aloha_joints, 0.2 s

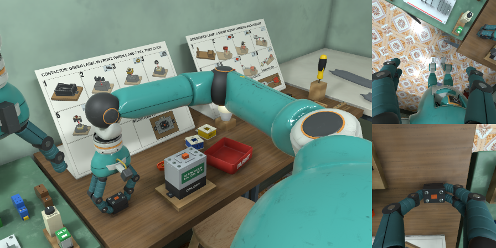R joints 101 64 -63 106 89 -93 -4, 508 -167 24, 0 0 -100, 36 93 0, 34, tips 0 -26 145, 12 26 146, -12 25 146. L joints 131 57 -54 101 -64 115 -7, 428 99 276, 0 0 -100, 0 -100 0, 126, tips 0 75 145, 12 -74 147, -12 -74 147. Torso joints 356. Base. Camera 78 290 557, 41 -77 -48, -89 -47 -1
[2.282, 0.995, -0.937, 1.771, -1.121, 2.009, -0.120, 1.00, 0.000, 0.075, 0.145, 0.012, -0.074, 0.147, -0.012, -0.074, 0.147, 1.768, 1.111, -1.108, 1.848, 1.558, -1.623, -0.063, 0.27, 0.000, -0.026, 0.145, 0.012, 0.026, 0.146, -0.012, 0.025, 0.146, 0.356, 0.000, 0.000, 0.000]

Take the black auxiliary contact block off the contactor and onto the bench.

[2.282, 0.995, -0.938, 1.770, -1.121, 2.009, -0.121, 1.00, 0.000, 0.075, 0.145, 0.012, -0.074, 0.147, -0.012, -0.074, 0.147, 1.758, 1.110, -1.111, 1.850, 1.547, -1.613, -0.064, 0.16, 0.000, -0.007, 0.139, 0.012, 0.009, 0.141, -0.012, 0.010, 0.142, 0.356, 0.000, 0.000, 0.000]
